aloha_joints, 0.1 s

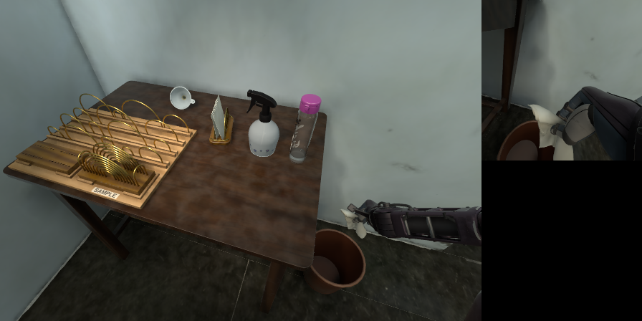R joints 67 73 -121 88 9 -33 136, 425 -463 592, 16 13 -98, 67 -74 1, 0, tips 13 26 104, 18 38 104, 4 37 105, -11 38 103, -23 40 92. Torso joints 523. Base. Head -12 46. Camera 129 -19 1245, 68 -14 -72, -20 -98 0
[1.165, 1.270, -2.116, 1.533, 0.158, -0.572, 2.365, 0.00, 0.013, 0.026, 0.104, 0.018, 0.038, 0.104, 0.004, 0.037, 0.105, -0.011, 0.038, 0.103, -0.023, 0.040, 0.092, 0.523, 0.000, 0.000, 0.000, -0.203, 0.797]

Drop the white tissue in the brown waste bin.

[1.046, 1.069, -2.123, 1.263, 0.285, -0.572, 2.389, 0.00, 0.017, 0.059, 0.087, 0.014, 0.019, 0.093, 0.005, 0.028, 0.100, -0.011, 0.038, 0.103, -0.023, 0.040, 0.092, 0.522, 0.000, 0.000, 0.000, -0.201, 0.796]
